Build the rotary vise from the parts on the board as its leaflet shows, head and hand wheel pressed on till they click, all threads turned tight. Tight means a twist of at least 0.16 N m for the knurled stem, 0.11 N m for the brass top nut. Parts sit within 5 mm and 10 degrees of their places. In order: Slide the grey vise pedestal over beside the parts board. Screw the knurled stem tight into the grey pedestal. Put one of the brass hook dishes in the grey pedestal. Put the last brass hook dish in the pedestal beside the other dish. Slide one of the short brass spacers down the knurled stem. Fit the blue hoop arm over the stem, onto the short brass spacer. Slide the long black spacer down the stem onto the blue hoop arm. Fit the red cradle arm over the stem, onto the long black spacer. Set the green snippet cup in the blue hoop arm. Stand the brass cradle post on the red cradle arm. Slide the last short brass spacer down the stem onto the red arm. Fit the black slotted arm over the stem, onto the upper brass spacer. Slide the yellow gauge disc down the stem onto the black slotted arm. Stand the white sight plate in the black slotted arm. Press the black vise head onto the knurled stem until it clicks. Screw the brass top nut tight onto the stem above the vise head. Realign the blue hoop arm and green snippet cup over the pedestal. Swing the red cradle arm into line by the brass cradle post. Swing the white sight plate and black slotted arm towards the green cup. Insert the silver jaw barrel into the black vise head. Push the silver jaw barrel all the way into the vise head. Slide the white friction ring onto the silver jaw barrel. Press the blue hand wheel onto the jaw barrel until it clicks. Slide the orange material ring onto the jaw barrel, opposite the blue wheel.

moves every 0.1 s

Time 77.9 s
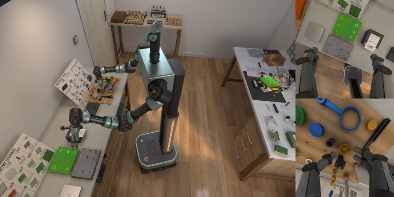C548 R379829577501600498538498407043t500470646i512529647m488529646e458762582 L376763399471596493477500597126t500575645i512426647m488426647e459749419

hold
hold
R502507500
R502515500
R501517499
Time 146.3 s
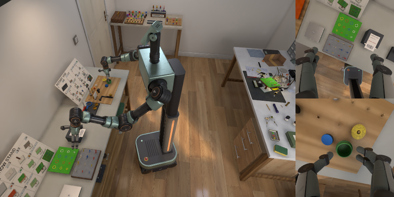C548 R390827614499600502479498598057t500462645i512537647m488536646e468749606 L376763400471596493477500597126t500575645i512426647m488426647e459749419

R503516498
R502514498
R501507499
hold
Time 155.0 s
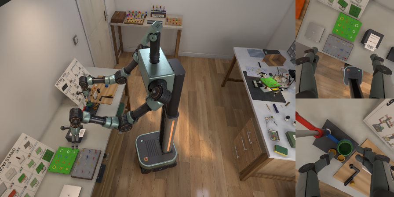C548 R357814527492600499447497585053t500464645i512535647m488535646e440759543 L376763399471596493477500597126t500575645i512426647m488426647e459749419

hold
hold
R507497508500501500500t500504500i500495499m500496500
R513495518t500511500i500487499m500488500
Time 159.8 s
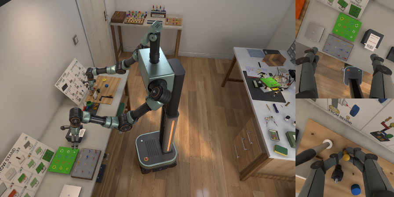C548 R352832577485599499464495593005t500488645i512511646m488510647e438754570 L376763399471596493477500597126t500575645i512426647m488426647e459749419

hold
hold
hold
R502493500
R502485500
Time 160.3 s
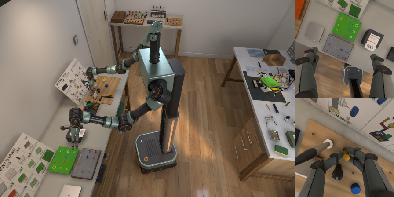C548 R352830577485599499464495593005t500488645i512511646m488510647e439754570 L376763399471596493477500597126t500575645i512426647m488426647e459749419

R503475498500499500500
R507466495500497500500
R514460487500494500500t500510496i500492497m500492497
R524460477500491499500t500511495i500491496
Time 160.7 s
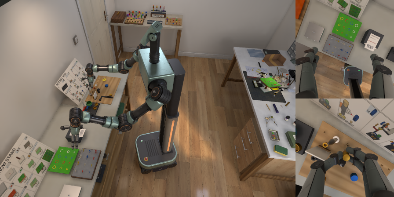C548 R356815573485599499458495590005t500488645i512511646m488510646e444757574 L376763400471596493477500597126t500575645i512426647m488426647e459749419

R531463466501488499500t500512495i500490496m500490496
R532470458501487499500
R529476452500486499500
R525481448500485499500m500491496
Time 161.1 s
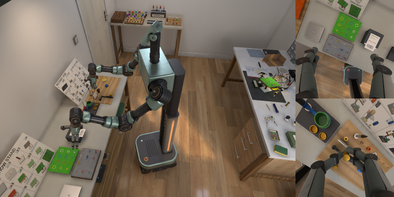C548 R369803555486599497440494580004t500489645i512511646m488510646e452763573 L376763399471596493477500597126t500575645i512426647m488426647e459749419

R520485445500484498500
R513487443501484499500
R505489441501484499500
R499491442500485499500
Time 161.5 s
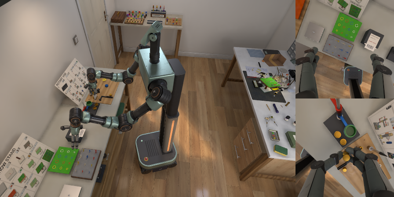C548 R372799530489599495423494564004t500489645i512511646m488509646e453767553 L376763399471596493477500597126t500575645i512426647m488426647e459749419

R491493441500484499500
R484496443501485500500
R477498447501486500500
R472500451500487500500
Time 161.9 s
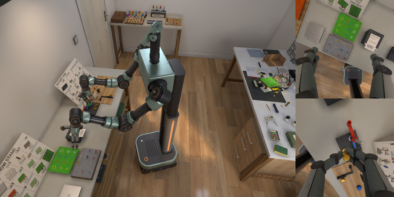C548 R364798505491599494411495545004t500489645i512511646m488509646e445761531 L376763399471596493477500597126t500575645i512426647m488426647e459749419

R470502457500488500500
R471505466500491501500
R477508476500493501500
R485512487
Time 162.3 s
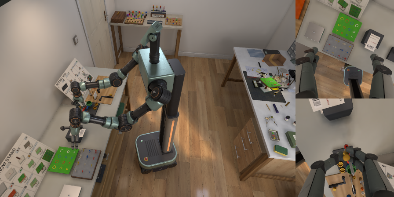C548 R352801491492599494405495532004t500489645i512511646m488509646e433746522 L376763399471596493477500597126t500575645i512426647m488426647e459749419

R494512496499498501500
R499507501
hold
hold
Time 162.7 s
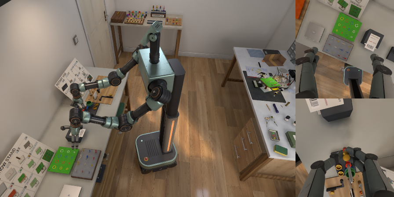C548 R351804491492599493405494531004t500489645i512511646m488509646e431743522 L376763399471596493477500597126t500575645i512426647m488426647e459749419

hold
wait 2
R502499502
R502499503
hold
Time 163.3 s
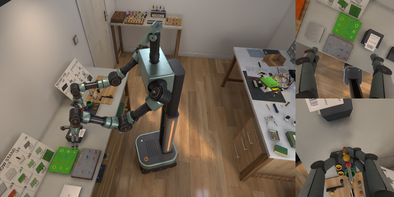C548 R351804491492599493405494531004t500489645i512511646m488509646e431744522 L376763399471596493477500597126t500575645i512426647m488426647e459749419

hold
hold
R502500501502500501500
R503502502504500501500
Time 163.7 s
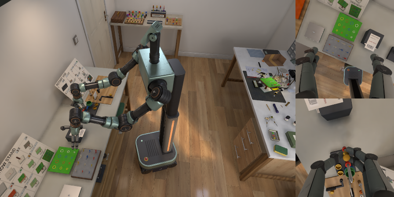C548 R351805491491599495405493531004t500489645i512511646m488509646e431744522 L376763399471596493477500597126t500575645i512426647m488426647e459749419

R503505501
R502507501
R501509501
R501510501
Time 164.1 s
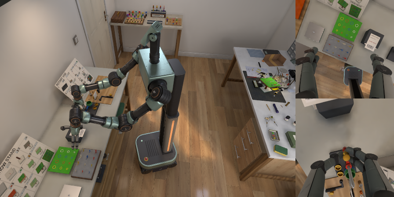C548 R351809492491600496405493531004t500489645i512511646m488509646e431744522 L376763399471596493477500597126t500575645i512426647m488426647e459749419

R502506501
hold
hold
hold
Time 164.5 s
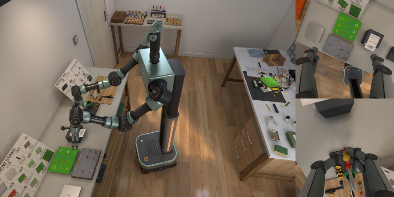C548 R351810492491600496405492531004t500489645i512511646m488509646e431744522 L376763399471596493477500597126t500575645i512426647m488426647e459749419

Rt500509496i500492497m500493497
Rt500503499i500497499m500498499
Rt500499500i500501500m500501500
Rt500498500i500502500m500502500
Rt500497500i500503500m500503500
Rt500496500i500504500m500504500
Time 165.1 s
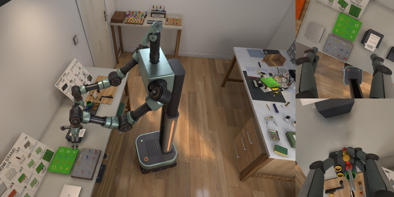C548 R351810492491600496405493531010t500485645i512514647m488512646e431744522 L376763399471596493477500597126t500575645i512426647m488426647e459749419

Rt500492500i500508500m500510500
Rt500494500m500508500
Ri500504500m500505500
hold
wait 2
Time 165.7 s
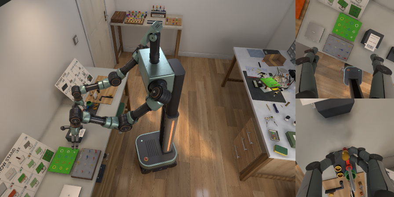C548 R351810492491600496405493531024t500479645i512520647m488520646e431744522 L376763399471596493477500597126t500575645i512426647m488426647e459749419

hold
hold
R502497501
R502490501
R502483503500501500500
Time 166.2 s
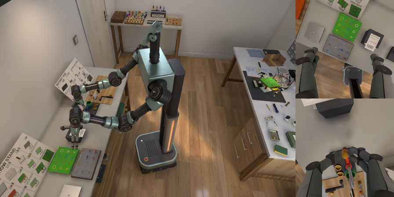C548 R351807492491600496405492531024t500479645i512520647m488520646e431744522 L376763399471596493477500597126t500575645i512426647m488426647e459749419

R503480514500506500500
R504481529500512500500
R506492544500519499500
R507504553499523499500
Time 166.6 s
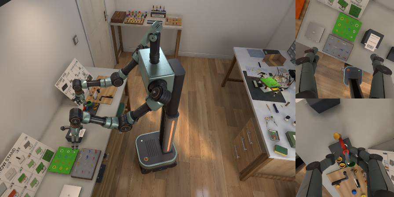C548 R353802506491600498414493551024t500479645i512520647m488520646e434750527 L376763399471596493477500597126t500575645i512426647m488426647e459749419

R507514558499526499500
R507519557499528500500
R507523555500529500500
R507525552500528500500
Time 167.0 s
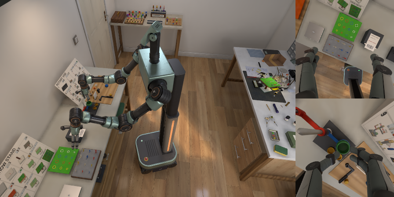C548 R355811530491600501442494581024t500479645i512520647m488520646e439758543 L376763399471596493477500597126t500575645i512426647m488426647e459749419

R506528550499527500500
R506530549499525500500
R506529544499522500500
R505525535499517500500
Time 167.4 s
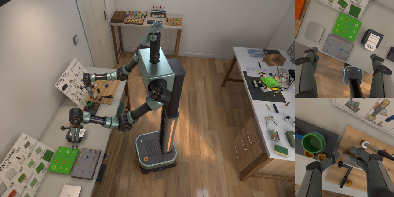C548 R358824550492600502474496597024t500479645i512520647m488520646e442760555 L376763399471596493477500597126t500575645i512426647m488426647e459749419

R504520525500512500500
R503513517500508501500
R502505508500504501500
R502500502
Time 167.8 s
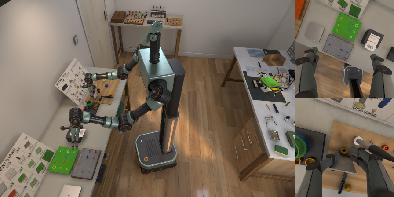C548 R358829556491600503484496599024t500479645i512520647m488520646e443760560 L376763399471596493477500597126t500575645i512426647m488426647e459749419

hold
hold
R501499500
hold
R501503499
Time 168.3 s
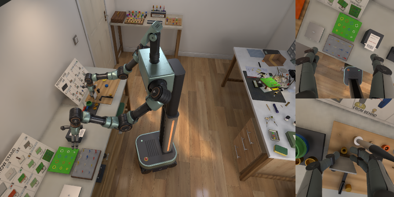C548 R358830556491600503484496599024t500479645i512520647m488520646e443760560 L376763399471596493477500597126t500575645i512426647m488426647e459749419

R502511498
R502516498500501499500
R501516499
R501512499
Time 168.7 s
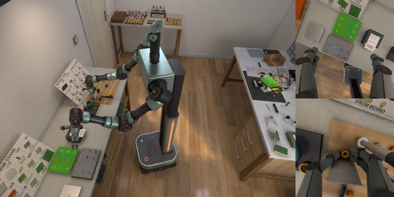C548 R359837556493600503485496599024t500479645i512520647m488520646e441759558 L376763399471596493477500597126t500575645i512426647m488426647e459749419

hold
hold
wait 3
Rt500499501
R501498499
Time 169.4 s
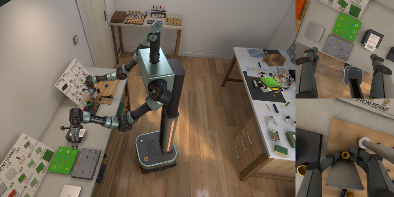C548 R359838556492600503485496599024t500479645i512520647m488520646e441759557 L376763399471596493477500597126t500575645i512426647m488426647e459749419

hold
hold
hold
Rt500506499i500495500m500495500
hold
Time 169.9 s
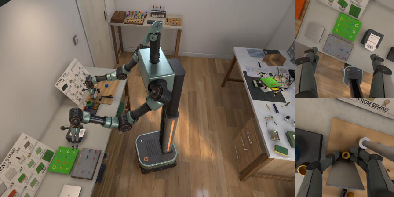C548 R358837555492600503485496599023t500479646i512519647m488519646e440759557 L376763399471596493477500597126t500575645i512426647m488426647e459749419

Rt500506499i500495500m500495500
R502499500t500505500i500495500m500495500
Rt500499500i500495500m500499500
Rt500501500i500498500
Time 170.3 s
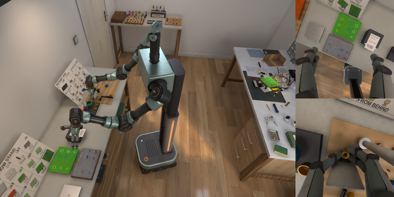C548 R358837555492600503485496599013t500484646i512513647m488516647e441759557 L376763399471596493477500597126t500575645i512426647m488426647e459749419

Rt500505498i500498499m500495498
Rt500511496i500495497m500492497
Rt500509496
Rt500508497m500491497
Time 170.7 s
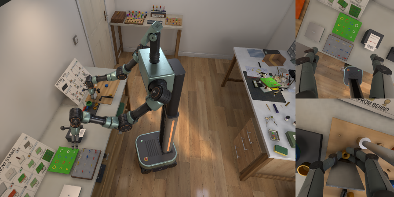C548 R359838555492600503485496599010t500486645i512511645m488515647e441759557 L376763399471596493477500597126t500575645i512426647m488426647e459749419

Ri500496499
hold
hold
hold
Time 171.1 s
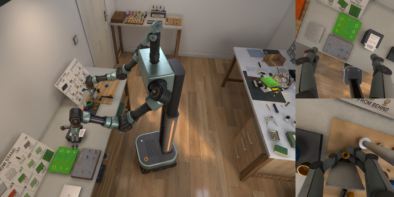C548 R359838555492600503485496599010t500486645i512511646m488515647e441759557 L376763399471596493477500597126t500575645i512426647m488426647e459749419

hold
hold
R501493499
R502484499
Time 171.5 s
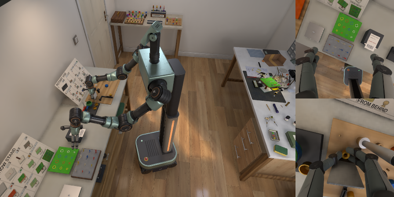C548 R358836555492600503485496599010t500486645i512511646m488515647e441759557 L376763399471596493477500597126t500575645i512426647m488426647e459749419

R500473494
R498464485500499500500
R495458473499498500500
R493455462499498499500t500508497
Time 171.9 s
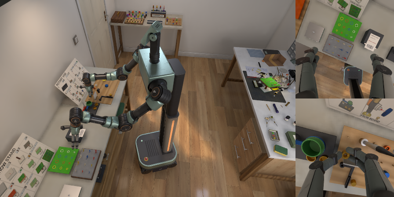C548 R357820547492600502483497599010t500486645i512511646m488515647e441760556 L376763400471596493477500597126t500575645i512426647m488426647e459749419

R492456456t500510496i500495498m500490496
R492457451500498499500t500508497i500497499m500491497
R494459451
R496458452500499500500
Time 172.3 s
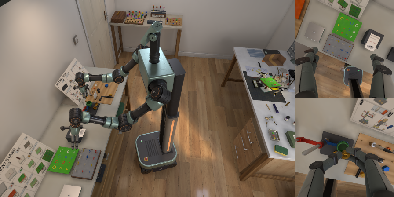C548 R353802526493600502481497598010t500486645i512511646m488515647e435754542 L376763399471596493477500597126t500575645i512426647m488426647e459749419

R498462454501499500500
R500469454501499501500
R501483463
R502499476
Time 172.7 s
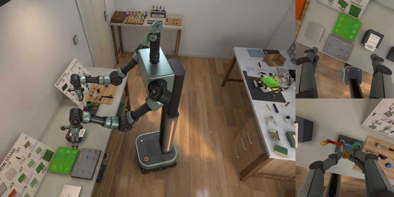C548 R352792508492600503480496598010t500486645i512511646m488515647e432748529 L376763399471596493477500597126t500575645i512426647m488426647e459749419

R502506489
R502504498
hold
hold
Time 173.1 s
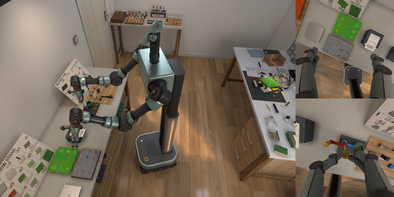C548 R352794506492600503480496598010t500486645i512511646m488515647e433748527 L376763399471596493477500597126t500575645i512426647m488426647e459749419

R501499500
hold
hold
R502501502
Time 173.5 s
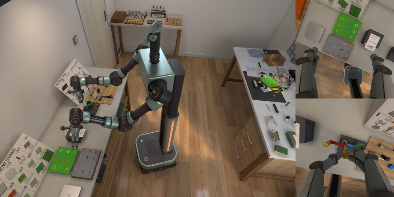C548 R352794506492600503480496598010t500486645i512511646m488515647e432748527 L376763399471596493477500597126t500575645i512426647m488426647e459749419

R502504503
R502507502
R501508501
R501512501
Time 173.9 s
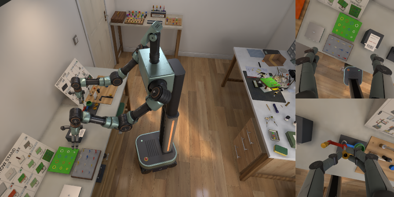C548 R352797507492600503480496598010t500486645i512511646m488515647e433748528 L376763399471596493477500597126t500575645i512426647m488426647e459749419

R501517501500499501500
R501524501
R501529501
R501525501
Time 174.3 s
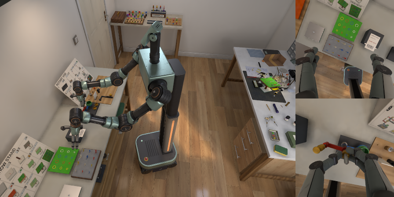C548 R352809507492600503479496598010t500486645i512511646m488515647e434749528 L376763399471596493477500597126t500575645i512426647m488426647e459749419

R501518501
R501509501
Rm500490496
Rt500509497i500496499m500489496
